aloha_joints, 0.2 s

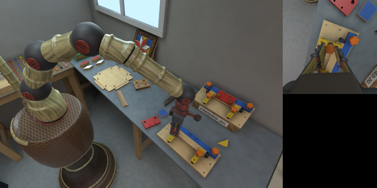R joints 56 34 25 67 0 53 -163, 427 -583 103, 1 0 -100, 96 29 1, 29. Torso joints 249. Base. Camera -9 -743 820, 51 48 -71, 68 -74 -1
[0.976, 0.596, 0.433, 1.172, 0.008, 0.927, -2.846, 0.22, 0.249, 0.000, 0.000, 0.000]

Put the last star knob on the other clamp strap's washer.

[0.975, 0.604, 0.437, 1.170, 0.008, 0.917, -2.845, 0.14, 0.249, 0.000, 0.000, 0.000]
